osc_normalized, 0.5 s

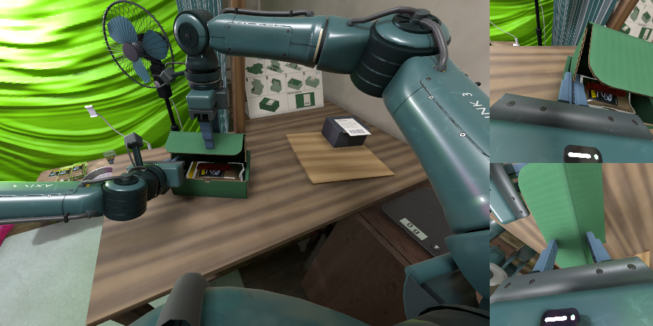R 504 -41 184, -1 -1 -100, 94 -34 0, 55. L 534 69 102, 88 -26 -40, -28 -96 2, 2. Base. Head -14 41. Camera 111 -21 436, 73 -19 -66, -25 -97 0

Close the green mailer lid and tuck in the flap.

[0.080, -0.028, -0.147, 0.004, 0.005, -0.008, 0.04, 0.000, 0.000, 0.000, 0.000, 0.000, 0.000, 1.00, 0.000, 0.000, 0.000, 0.000, 0.000]
